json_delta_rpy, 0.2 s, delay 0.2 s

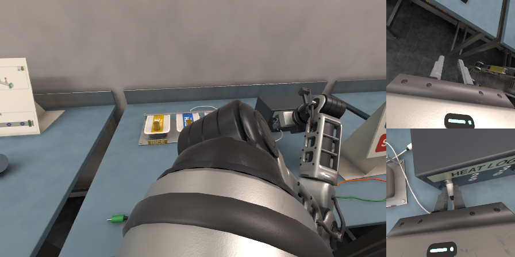R -160 -639 52, 20 -61 -76, -95 -32 0, 14. L 570 221 105, 12 -63 -77, -89 -41 20, 32. Base. Head -77 38. Camera 59 -85 422, 17 -77 -61, -98 -22 0

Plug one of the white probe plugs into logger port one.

{"right": {"grip": 0.34}, "base": {"forward": 0.0, "left": 0.4, "turn_left": 0.0}}
